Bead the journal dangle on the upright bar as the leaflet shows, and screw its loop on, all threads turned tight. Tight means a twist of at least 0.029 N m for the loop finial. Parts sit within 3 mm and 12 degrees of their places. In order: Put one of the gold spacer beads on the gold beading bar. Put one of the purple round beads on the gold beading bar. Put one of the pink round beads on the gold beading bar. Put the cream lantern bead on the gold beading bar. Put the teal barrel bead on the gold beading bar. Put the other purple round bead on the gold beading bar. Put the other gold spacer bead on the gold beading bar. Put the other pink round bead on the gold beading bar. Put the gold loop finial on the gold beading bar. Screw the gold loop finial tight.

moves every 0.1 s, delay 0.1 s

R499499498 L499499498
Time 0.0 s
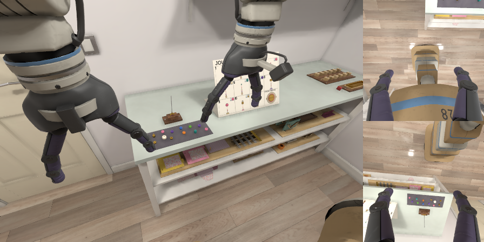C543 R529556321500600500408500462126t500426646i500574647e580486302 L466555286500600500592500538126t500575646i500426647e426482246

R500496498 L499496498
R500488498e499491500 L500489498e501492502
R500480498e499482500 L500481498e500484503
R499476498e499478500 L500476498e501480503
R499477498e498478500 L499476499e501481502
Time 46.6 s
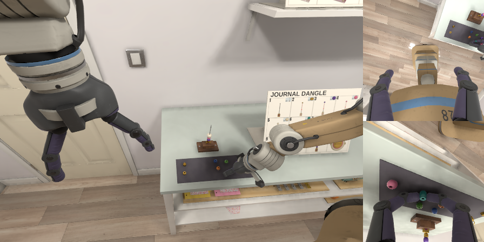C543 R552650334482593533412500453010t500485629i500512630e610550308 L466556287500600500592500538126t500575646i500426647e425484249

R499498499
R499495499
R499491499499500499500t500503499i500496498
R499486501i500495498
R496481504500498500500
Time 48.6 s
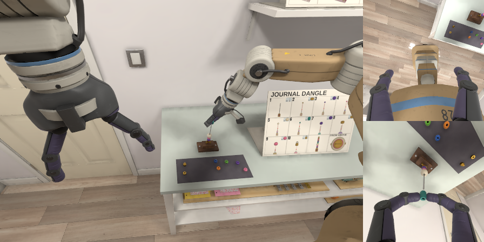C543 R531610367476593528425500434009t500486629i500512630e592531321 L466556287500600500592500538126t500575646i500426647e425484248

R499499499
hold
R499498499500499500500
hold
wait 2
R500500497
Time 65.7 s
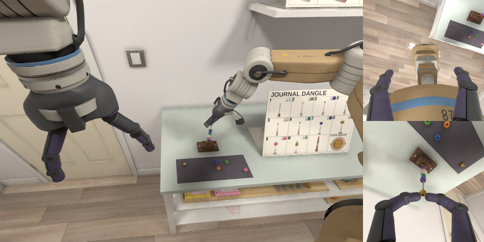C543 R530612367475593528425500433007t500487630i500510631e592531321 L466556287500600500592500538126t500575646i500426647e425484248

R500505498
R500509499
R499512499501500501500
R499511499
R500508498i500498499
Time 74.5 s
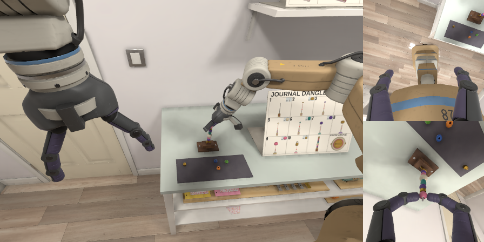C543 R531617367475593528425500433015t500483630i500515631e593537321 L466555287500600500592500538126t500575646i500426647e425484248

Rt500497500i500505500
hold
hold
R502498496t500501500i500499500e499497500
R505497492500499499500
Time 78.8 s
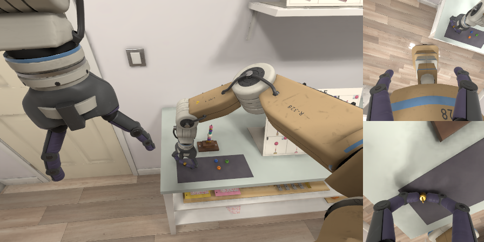C543 R503651341500600500586500449010t500485629i500511630e543546326 L466555287500600500592500538126t500575646i500426647e426483248

R500495498
R500491499500499500500
R501487500500496500500
R503483501500492500500i500494498
R507477504500488499500
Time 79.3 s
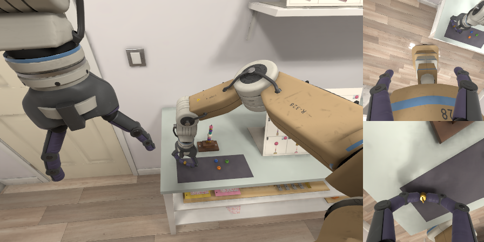C543 R503647341500600500588500453009t500486630i500512630e545542327 L466555287500600500592500538126t500575646i500426647e426483248

R512471509500485499500
R515468512500483500500
R518466514500483500500
R519465516500483500500e519480501
R520465517500483500500e520486501
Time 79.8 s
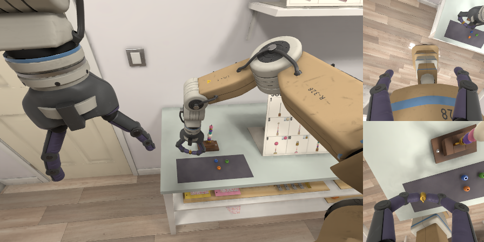C543 R511631348500600501598500481009t500486630i500511631e554529327 L466555287500600500592500538126t500575646i500426647e426483248

R520466517500483499500
R521467518500482499500
R522468519500482499500e510485497
R523471519500483499500e511489497
R521477518500484500500e506492498
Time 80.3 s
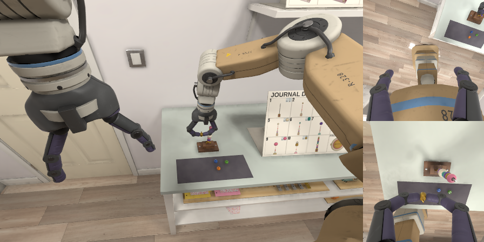C543 R523615358500600501599500513009t500486630i500511631e562521326 L466556287500600500592500538126t500575646i500426647e426484248

R519482517500485500500
R516489513500487499500
R512495508500490499500
R506498504500494500500e498506502
R503499502500497500500e499507502
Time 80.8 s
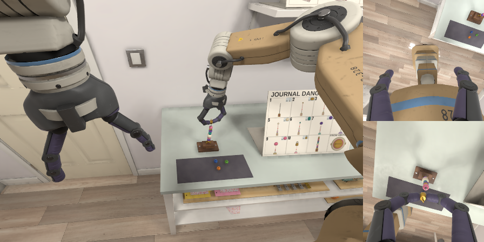C543 R531609366500600500593500536009t500486630i500511631e564520325 L466555287500600500592500538126t500575646i500426647e425484248

Re497504501
hold
hold
hold
hold
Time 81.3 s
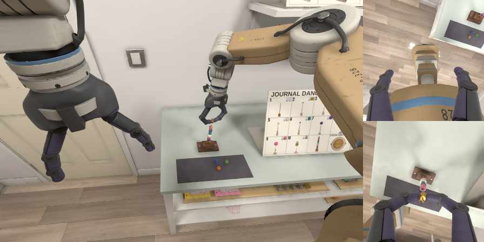C543 R532609366500600500593500537009t500486630i500511631e564520326 L466555287500600500592500538126t500575646i500426647e425484248

R500501498
R500504498501500500500
R500506498
R499507498
R499506499
R499504499
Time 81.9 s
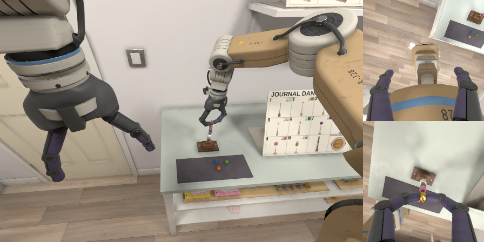C543 R532613366500600501593500537009t500486630i500511631e564522326 L466555287500600500592500538126t500575646i500426647e425484248

R500502498
R500501498
R500500498
R499500498
hold
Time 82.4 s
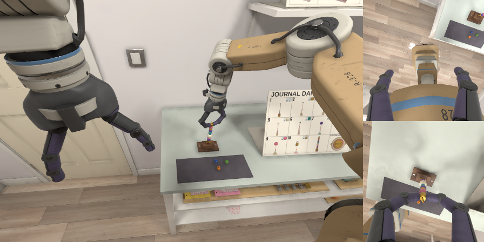C543 R532615366500600501593500537009t500486630i500511630e564523326 L466555287500600500592500538126t500575646i500426647e425484248

R500499498
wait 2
R500499498500522500500
R500499498500545500500
R500499498500555500500
R499499497500556500500
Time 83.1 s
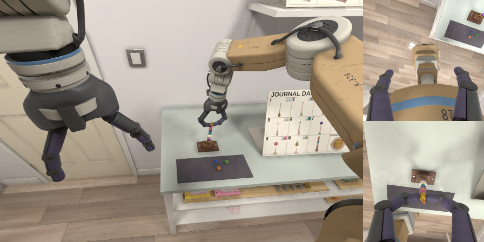C543 R532615366500600501600500496009t500486630i500511630e565526327 L466555287500600500592500538126t500575646i500426647e426484248

R499499497500555500500
R499499497500555500500e498505501
R499499498500554500500e496499500
R499499498500556500500
R499499498500555500500e497500500
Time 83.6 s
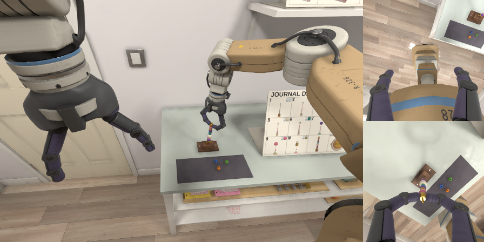C543 R532615366500600500548500412009t500486630i500511630e566528327 L466555287500600500592500538126t500575646i500426647e425484248

R500499498500555500500
R499499498500555500500e498500500
R499499498500555501500e497499500
R499499498501556500500
R499499498500555500500e497501500
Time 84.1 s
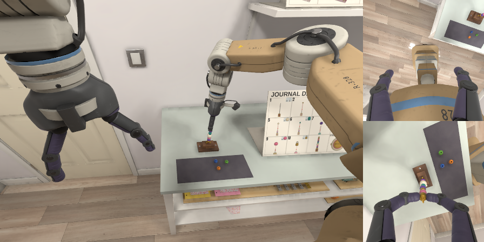C543 R531615366500600501450500413009t500486630i500511630e566528327 L466555287500600500592500538126t500575646i500426647e425484248

R499499499500555500500
R499499499500555500500e496500500
R499499499500555501500e497498500
R500498499500555501500
R501499499500556500500e496504501
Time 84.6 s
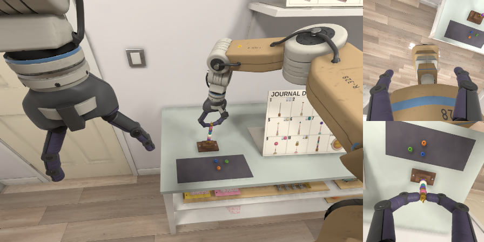C543 R531615366500600501400500499009t500486630i500511630e565528327 L466555287500600500592500538126t500575646i500426647e425484248

R500499498500554500500e496500500
R499498498500554500500
R500499499500556501500e497500500
R501499499500556500500
R500498498501556500500t500502499i500496498e498500500
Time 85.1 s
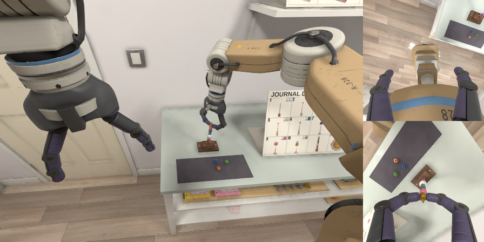C543 R531615367500600500447500585009t500486630i500511630e565528327 L466555287500600500592500538126t500575646i500426647e425484248

R500499498501554500500t500501499i500498499
R500499498500550501500t500499500i500501500
R500499498500532500500t500497500i500503500
R500499498500513500500t500495500i500505500
Rt500494501i500507500
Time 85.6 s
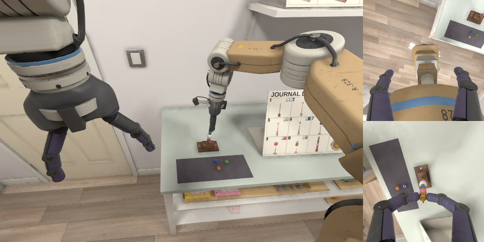C543 R532615366500600500523500597013t500484630i500513631e565530328 L466556287500600500592500538126t500575646i500426647e425484248

Rt500498500i500505500
hold
R500498498500494500500
R500498498500475500500
R499498498500455500500e495492499
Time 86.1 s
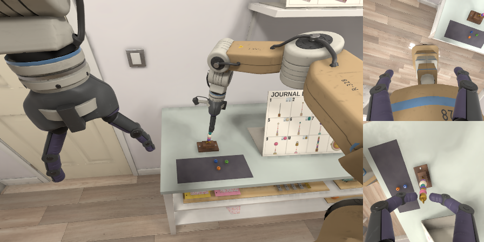C543 R532615366500600500516500599021t500481630i500519631e566529328 L466555287500600500592500538126t500575646i500426647e425484248

R499498498500446499500
R499498498501444499500
R500498498500443500500
R500498498500445500500
R499498498500445500500
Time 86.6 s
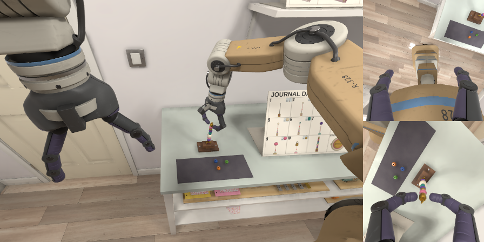C543 R531615367500600500426500567021t500481630i500519631e564525327 L466556287500600500592500538126t500575646i500426647e425484248

R499498497500444499500e496497499
R500498497500444499500
R500498497500443500500e498503501
R500497498500443500500
R500499498500444499500e497504501
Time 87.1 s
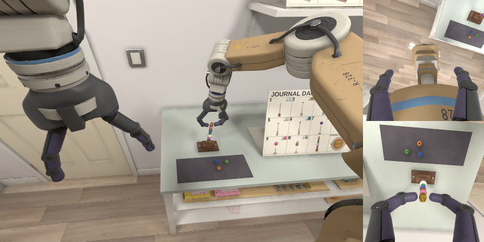C543 R531615366500600500405500469021t500481630i500519631e564523327 L466556287500600500592500538126t500575646i500426647e425484248

R499499498500445499500
R500498498500444500500e499501500
R500497498500444500500e499501500
R501498497500443500500
R500498498500445500500e497503501
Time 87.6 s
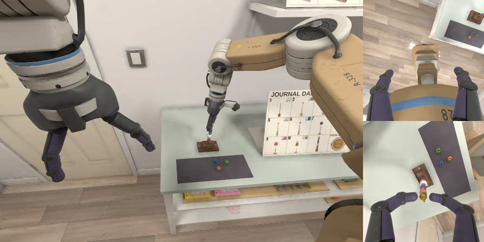C543 R532614366500600500478500403021t500481630i500519631e564523326 L466555287500600500592500538126t500575646i500426647e425484248

R500498499501444499500
R500499499501444499500e498501500
R499498498500444500500e499502500
R500498498500445500500
R500498498500444500500e498500500
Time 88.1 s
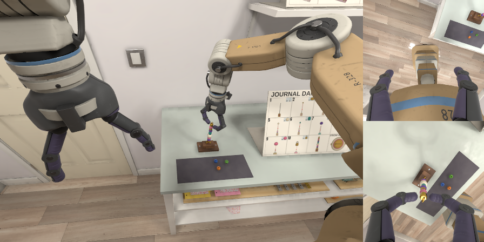C543 R532614366500600500572500431021t500481630i500519631e564523326 L466555287500600500592500538126t500575646i500426647e425484248

R500498499500444499500e497504501
R500498499500444499500
R499498498500445500500e497500500
R499498498500443500500t500506500i500495500
R500498499500443500500
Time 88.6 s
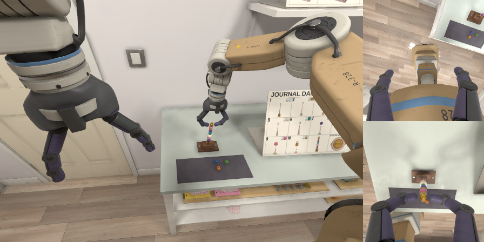C543 R532614366500600500596500527021t500481630i500519631e564523326 L466556287500600500592500538126t500575646i500426647e425484248

R500498499501449500500i500495500
R500498499501469500500t500503500i500495500
R499498498500490500500t500499500i500495500
Rt500499499i500497498
Rt500501498i500495497
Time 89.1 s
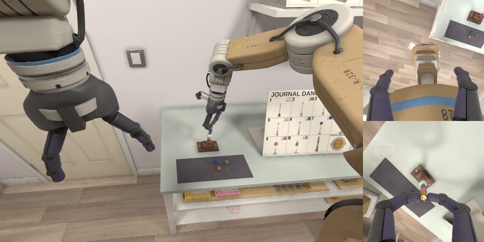C543 R532614366500600501565500576011t500486630i500513631e563520326 L466555287500600500592500538126t500575646i500426647e425484248

Rt500505497i500494496
R500498498
Rt500506498i500493497
hold
hold
hold
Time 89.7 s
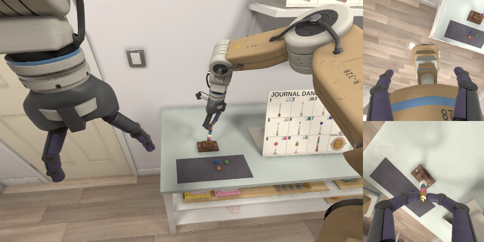C543 R532614366500600500565500576009t500487630i500512630e563520326 L466555287500600500592500538126t500575646i500426647e425484248

R500498498500523500500i500492496
R500498498500546500500
R500498498500554500500
R500498498500555500500
R500498497500555500500
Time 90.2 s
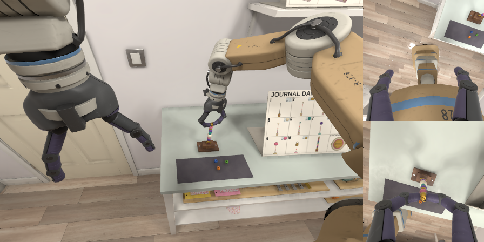C543 R532614366500600500599500513008t500487630i500512630e564524326 L466555287500600500592500538126t500575646i500426647e425484248

R500498497500556500500
R500498498501556500500
R499499498500555500500e498506501
R499499498500555500500e497500500
R499498498500555500500
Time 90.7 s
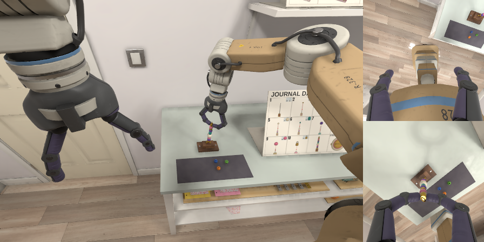C543 R532614366500600500562500422008t500487630i500512630e566527327 L466555287500600500592500538126t500575646i500426647e425484248

R499498498500556500500e497500500
R499498497500556500500
R499498498500555500500e497500500
R499499498500555500500
R499498498500555500500e497500500
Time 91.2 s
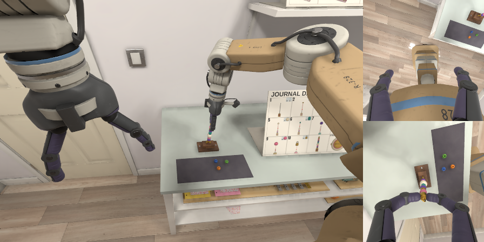C543 R531614366500600500465501406008t500487630i500512630e565527327 L466555287500600500592500538126t500575646i500426647e425484248

R499498498500556500500e497499500
R499498499500555500500
R500498499500554500500e498501500
R500498498500554501500e497499500
R500498498501556500500
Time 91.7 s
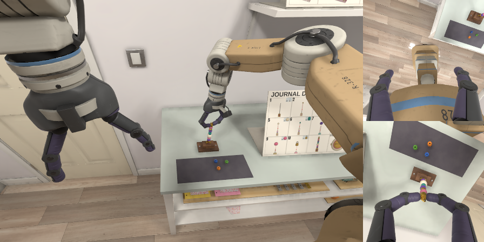C543 R531614366500600500402500482008t500487630i500512630e565527327 L466555287500600500592500538126t500575646i500426647e425484248

R500499499501555500500e497500500
R500499498500555500500
R500498498500556501500e497500500
R500498498500555501500e498500500
R500498498500554501500
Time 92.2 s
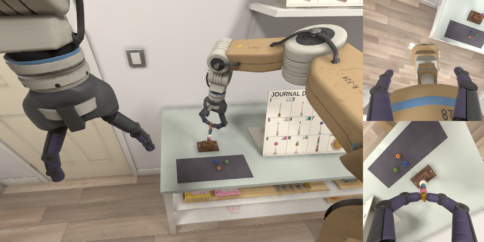C543 R531614366500600501434500575008t500487630i500512630e565527327 L466555287500600500592500538126t500575646i500426647e425484248

R500498498500555500500t500503498i500494497e498500500
R501498498500555500500t500501499i500498499
R500498498500552500500t500499500i500501500
R500499498500533500500t500497500i500503500
Rt500495500i500505500
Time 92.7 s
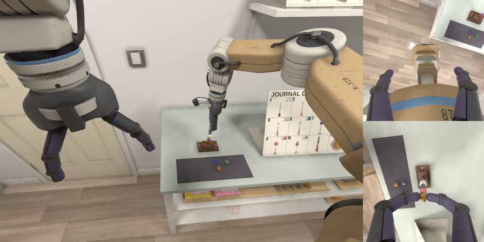C543 R532614366500600500517500599012t500485630i500513631e565529327 L466555287500600500592500538126t500575646i500426647e425484248

Rt500494501i500506500
Rt500497500
Ri500502500
R500498498500493500500
R500498498500473500500e497493499
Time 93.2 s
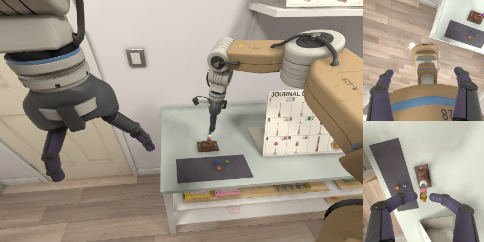C543 R532614366500600500515500599022t500481630i500519631e565529327 L466555287500600500592500538126t500575646i500426647e425484248

R499498498500454500500
R499498498500446500500
R499499498500446500500
R499498498501445500500
R500498498501445499500
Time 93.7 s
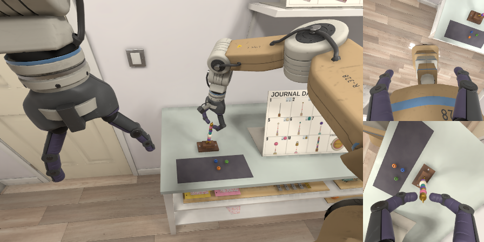C543 R531614366500600501429499570021t500481630i500519631e565525327 L466555287500600500592500538126t500575646i500426647e425484248

R500498498500444499500
R499498498500444499500e496500500
R499498497500444500500
R500499497500444500500e498503501
R500499498500446499500
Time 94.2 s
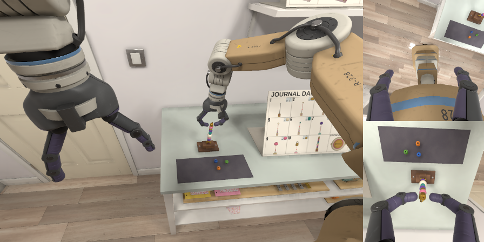C543 R531614366500600501403500474021t500481630i500519631e564523326 L466555287500600500592500538126t500575646i500426647e425484248

R500499498500445499500e497501500
R500498498500444500500e498504501
R500498498500445500500
R500498498500444499500e497501500
R500498498500443499500
